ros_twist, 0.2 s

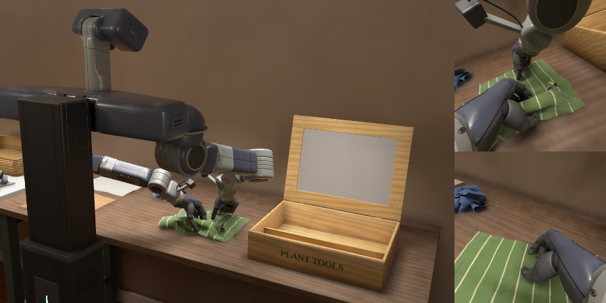R 656 -5 836, -1 42 -91, 100 0 0, 18, tips 14 23 125, 15 68 126, 6 43 74, -10 40 66, -21 39 59. L 504 -17 846, 0 -38 -93, -100 0 0, 31, tips 15 -25 124, 21 -70 125, 4 -72 125, -13 -69 122, -27 -70 109. Base. Camera -863 -817 1538, 86 44 -25, 46 -89 2

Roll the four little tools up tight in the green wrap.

right_twist: {linear: {x: 0.000, y: 0.000, z: 0.000}, angular: {x: 0.00, y: 0.00, z: 0.00}}
right_gripper: {position: 0.016}
right_thumb: {thumb_x: 0.000, thumb_y: 0.001, thumb_z: -0.005}
right_index: {index_x: 0.000, index_y: 0.000, index_z: 0.000}
right_middle: {middle_x: 0.000, middle_y: 0.000, middle_z: 0.000}
right_ring: {ring_x: 0.000, ring_y: 0.000, ring_z: 0.000}
right_little: {little_x: 0.000, little_y: 0.000, little_z: 0.000}
left_twist: {linear: {x: 0.000, y: 0.000, z: 0.000}, angular: {x: 0.00, y: 0.00, z: 0.00}}
left_gripper: {position: 0.029}
left_thumb: {thumb_x: 0.000, thumb_y: 0.000, thumb_z: 0.000}
left_index: {index_x: 0.000, index_y: 0.009, index_z: 0.000}
left_middle: {middle_x: 0.000, middle_y: 0.008, middle_z: 0.000}
left_ring: {ring_x: 0.000, ring_y: 0.009, ring_z: 0.001}
left_little: {little_x: 0.000, little_y: 0.013, little_z: 0.000}
cmd_vel: {linear: {x: 0.000, y: 0.000}, angular: {z: 0.00}}
